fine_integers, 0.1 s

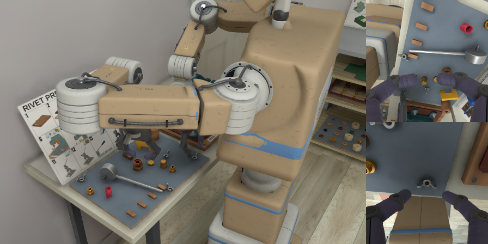R 257 -35 56, -24 3 -97, -13 -99 0, 46, tips 0 -32 146, 0 31 146. L 322 201 166, 3 -17 -98, 98 18 0, 25, tips 0 21 130, 0 -21 131. Base. Camera -170 881 853, 38 -74 -56, -89 -46 0
25681,-3528,5602,-30981,2076,3824,4594,0,-3196,14613,0,3058,14628,32190,20096,16569,19198,23060,-1655,2507,0,2103,12965,0,-2064,13074,0,0,0

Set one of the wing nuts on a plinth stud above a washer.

25616,-3523,3777,-30976,2061,3822,4589,0,-3240,14586,0,3095,14634,32216,20092,16553,19203,23067,-1651,2478,0,2058,12985,0,-2008,13027,-2,6,1
